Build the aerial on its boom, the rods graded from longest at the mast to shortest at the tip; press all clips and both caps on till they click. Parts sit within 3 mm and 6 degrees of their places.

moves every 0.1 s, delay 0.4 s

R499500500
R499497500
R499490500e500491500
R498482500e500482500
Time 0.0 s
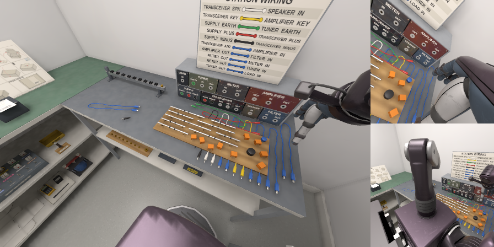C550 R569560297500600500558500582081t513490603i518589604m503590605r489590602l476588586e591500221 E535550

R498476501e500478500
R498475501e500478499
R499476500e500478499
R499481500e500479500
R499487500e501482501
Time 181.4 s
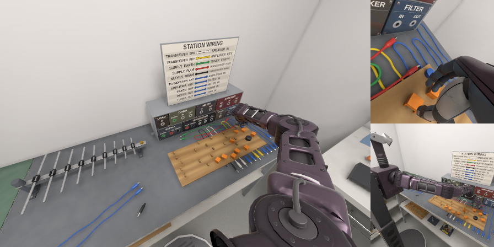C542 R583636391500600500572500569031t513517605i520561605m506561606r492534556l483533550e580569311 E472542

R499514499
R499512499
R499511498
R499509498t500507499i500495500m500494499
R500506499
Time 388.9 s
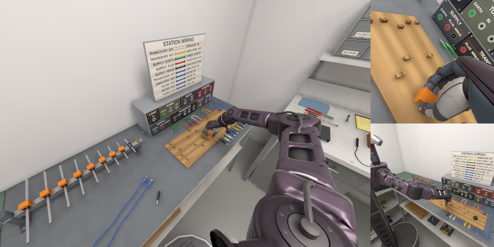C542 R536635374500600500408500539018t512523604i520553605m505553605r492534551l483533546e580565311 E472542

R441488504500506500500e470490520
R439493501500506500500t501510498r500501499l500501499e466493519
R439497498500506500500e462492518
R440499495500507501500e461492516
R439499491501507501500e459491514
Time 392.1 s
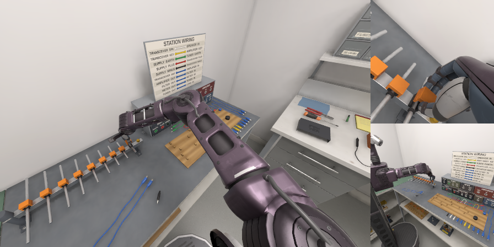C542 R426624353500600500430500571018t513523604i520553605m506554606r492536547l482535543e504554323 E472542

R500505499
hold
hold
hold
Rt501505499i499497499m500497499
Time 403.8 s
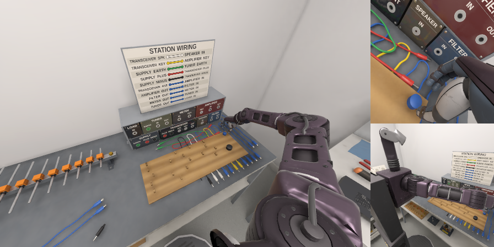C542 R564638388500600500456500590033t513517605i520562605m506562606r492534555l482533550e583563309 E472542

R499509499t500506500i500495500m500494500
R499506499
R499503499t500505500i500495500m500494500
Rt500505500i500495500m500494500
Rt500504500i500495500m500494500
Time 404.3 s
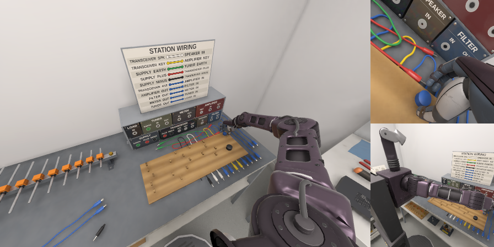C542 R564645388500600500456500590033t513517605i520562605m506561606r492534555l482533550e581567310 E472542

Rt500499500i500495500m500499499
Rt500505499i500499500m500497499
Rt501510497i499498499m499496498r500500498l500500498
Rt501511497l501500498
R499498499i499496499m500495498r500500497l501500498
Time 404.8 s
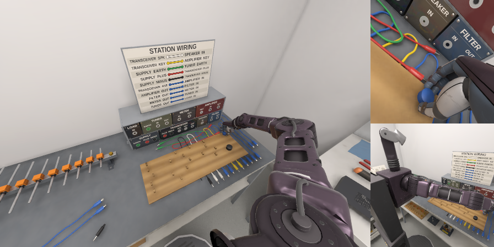C542 R564646388500600500456500590019t513522605i520555606m506553606r492534555l482533550e580569311 E472542

R499490498m500494498l501500498
R499480498r500500498
R499469498r500500498l500500498e509479496
R496462497500502500500e511476494
R489458494500505500500t500509498m500495498r500500498l500500498e515478489
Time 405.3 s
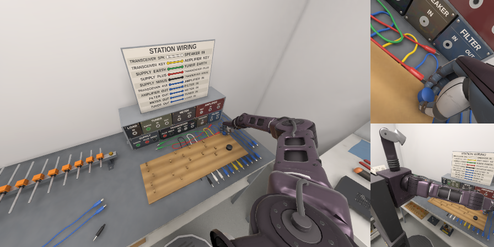C542 R564646388500600500456500590018t513524604i520555606m505553606r492534553l483533548e580569310 E472542

R482459490499508500500
R476466486499511500500t500510497i500495498r500501498l500501498
R473475484500513500500
R474485484500513500500r500501498
R477491486500512500500t500510498l500501499
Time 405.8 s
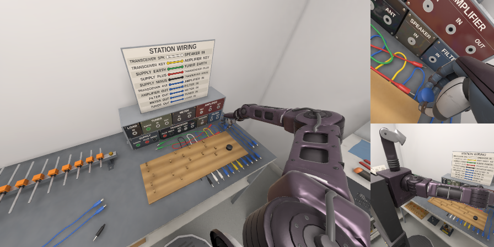C542 R561628386500600500461500592018t513524604i520555606m505553606r492534550l482533545e586558307 E472542

R480495489500510500500
R485498491500507500500
R492500494500504500500r499501499
R497500497
hold
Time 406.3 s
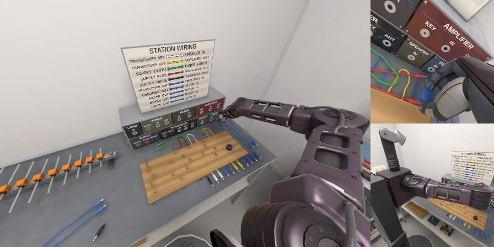C542 R549618379500600500482500598017t512524604i520554605m505553606r492535548l482534543e590555303 E472542

hold
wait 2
B499501506
B497503516
B495505527
B493507537
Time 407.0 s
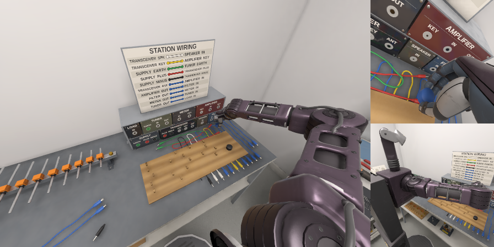C542 R546618377500600500487500599017t512524605i520554605m505553606r491536547l482535543e590554303 E472542

B491508546
Rt502510497i499495499 B489510555
B487511562
B486512568
B485512573
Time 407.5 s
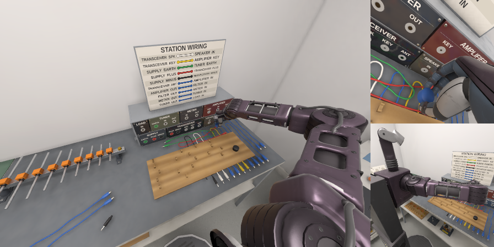C542 R545618377500600500487500599017t512524605i520554605m505553606r491536547l482535543e589554303 E472542

B485513577
B485513577
B485513576
B485513575
B485512571
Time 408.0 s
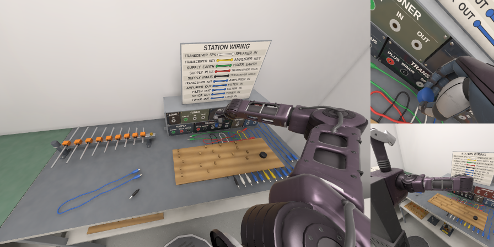C542 R546618377500600500487500599017t513524604i520555605m505552606r491536547l482535543e590554303 E472542

B486511566
B488510560
B490509553
B492508544
Rt500510498 B493506533
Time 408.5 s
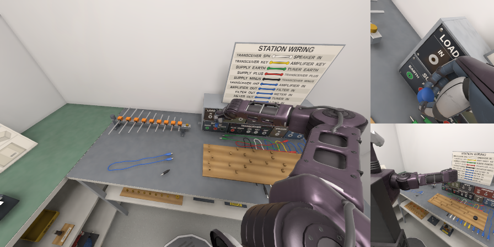C542 R546618377500600500487500599017t513524604i520555605m505552606r491536547l482535543e590554303 E472542

B495504522
B498502512
hold
hold
hold
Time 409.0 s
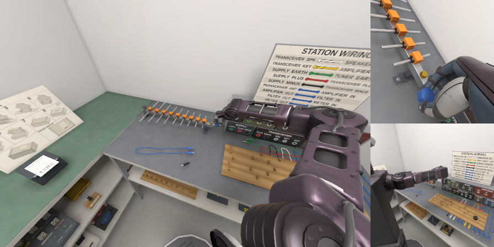C542 R546618377500600500487500599017t513524604i520555605m505552606r491536547l482535543e590554303 E472542

hold
hold
R500499507
R501499516
R502500524500499500500
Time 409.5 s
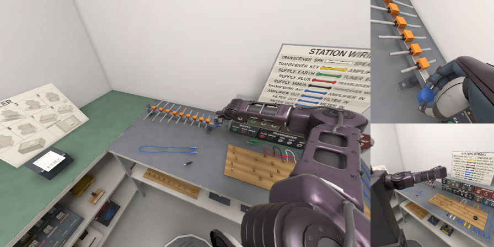C542 R546618377500600500487500599017t513524605i520554605m505552606r491536547l482535543e590554303 E472542

R502500528
R502500528
R502501525501499500500
R501504518
R501505511
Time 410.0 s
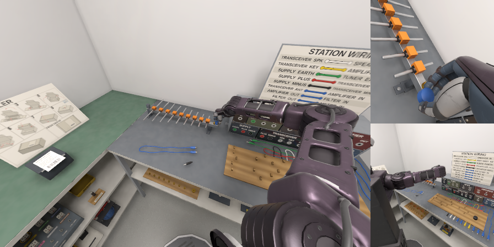C542 R546618383500600500486500599017t513524605i520554605m505552606r491536547l482535543e586554307 E472542

R500503505
hold
hold
hold
hold
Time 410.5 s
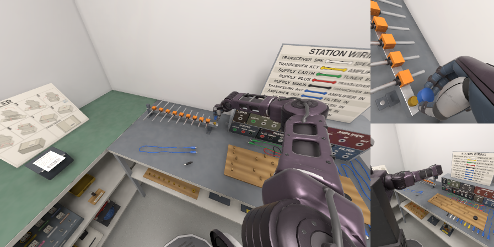C542 R548620395500600500485500599017t513524605i520554605m505552606r491536547l482535543e578554314 E472542

R499506499
R499512499
R499512499
R499510499
R500509499
R500508499
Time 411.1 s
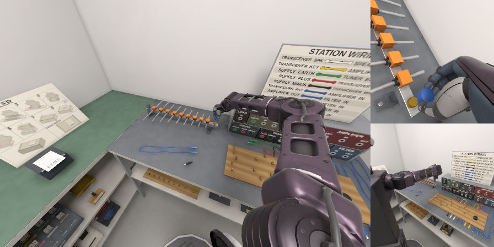C542 R548621396500600500485499599017t513524605i520554605m505552606r491536547l482535543e577555314 E472542

R499506499
R499506498
R499506498
R499504499
R499502499
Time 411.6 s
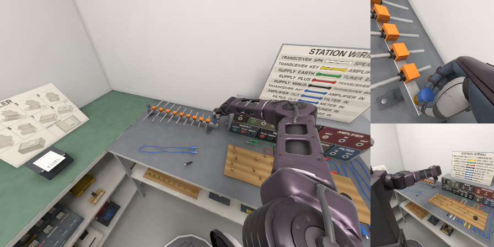C542 R548627396500600500485500599017t513524605i520554605m505552606r491536547l482535543e576557315 E472542

hold
hold
hold
hold
Rt500508498i499496499m500497499
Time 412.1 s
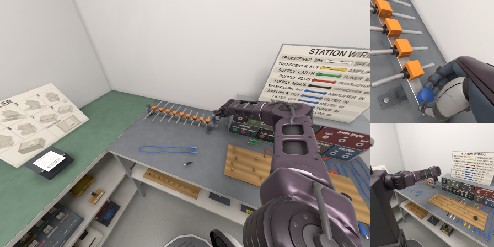C542 R548630396500600500485500599017t513524605i520554605m505552606r491536547l482535543e575558316 E472542

Rt500503500i500499500m500499500
Rt500499500i500501500m500501500
Rt500497500i500503500m500503500
Rt500495500i500505500m500505500
Ri500505500m500507500r500500503l500500502
Ri500502500r500499503l500499503
Rt500500499m500502499r500498506l500498505
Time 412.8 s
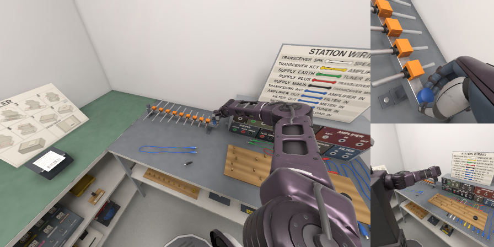C542 R548630396500600500485500599020t513522605i520556605m505554606r491536547l482535543e575558316 E472542

Rr500500503
Rr500500503l500500502
R500498499l501500501
R499493499r500500502l501500501
R499488498l501500501e502493500
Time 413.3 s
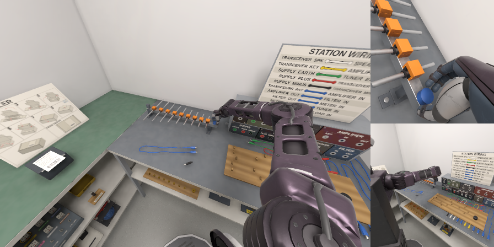C542 R548630396500600500485500599029t513518605i520560605m505560605r491534552l482533547e575558316 E472542

R498489498l500500501
R497494498r500499501l500500501
R498498499
hold
hold
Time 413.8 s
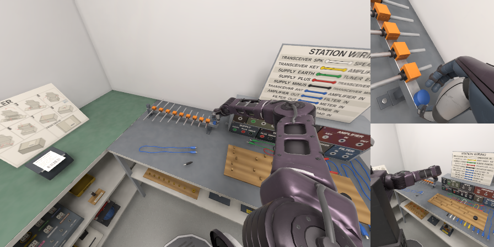C542 R548627396500600501485499599029t513519604i520560605m505560605r491535554l482533549e575557316 E472542

Rt500504500i500495500m500496500
hold
Ri500495500m500495500
Rt500503500i500495500m500495500
Rt500503500i500495500m500495500
Rt500503500i500495500m500495500
